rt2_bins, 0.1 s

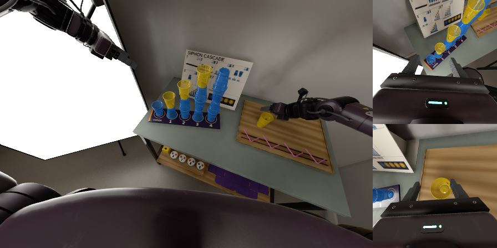R 610 -412 895, 61 14 -78, -8 -97 -24, 78. L 572 265 1169, 43 -45 -78, -75 -66 -3, 77. Base. Camera 126 6 1419, 56 5 -83, 9 -100 0

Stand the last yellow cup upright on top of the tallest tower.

0 128 128 128 121 137 101 74 128 128 128 128 128 128 76 128 128 128
